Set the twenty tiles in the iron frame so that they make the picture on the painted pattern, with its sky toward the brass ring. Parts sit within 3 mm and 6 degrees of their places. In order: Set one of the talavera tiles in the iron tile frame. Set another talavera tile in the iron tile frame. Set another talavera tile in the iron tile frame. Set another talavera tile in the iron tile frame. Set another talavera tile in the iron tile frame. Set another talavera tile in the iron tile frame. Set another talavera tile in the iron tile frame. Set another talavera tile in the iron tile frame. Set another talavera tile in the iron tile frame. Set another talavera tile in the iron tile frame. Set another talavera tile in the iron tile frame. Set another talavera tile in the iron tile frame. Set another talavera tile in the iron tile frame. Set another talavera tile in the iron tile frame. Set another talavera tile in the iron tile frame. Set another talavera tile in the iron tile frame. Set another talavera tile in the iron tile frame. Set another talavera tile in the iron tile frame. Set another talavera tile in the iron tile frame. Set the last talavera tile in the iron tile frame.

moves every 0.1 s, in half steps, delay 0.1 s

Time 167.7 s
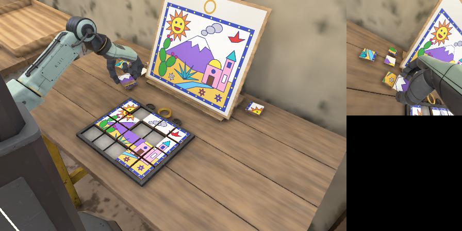C543 R457652466500600500586500552047t520523649i531590650m509590650r487551568e384624383

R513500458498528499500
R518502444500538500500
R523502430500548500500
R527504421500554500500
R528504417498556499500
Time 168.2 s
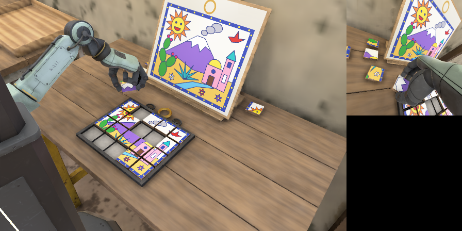C543 R462652451500600501598500520047t520523649i531590650m509590650r487551568e381625379

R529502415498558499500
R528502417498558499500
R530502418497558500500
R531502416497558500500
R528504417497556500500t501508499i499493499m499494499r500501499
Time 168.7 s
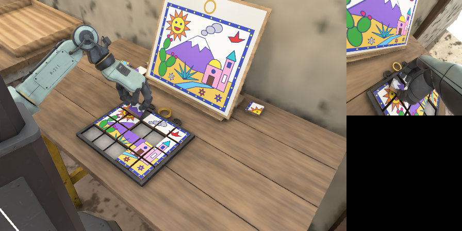C543 R470653427500600501594500465032t520533647i531586650m508584649r487551568e381625377

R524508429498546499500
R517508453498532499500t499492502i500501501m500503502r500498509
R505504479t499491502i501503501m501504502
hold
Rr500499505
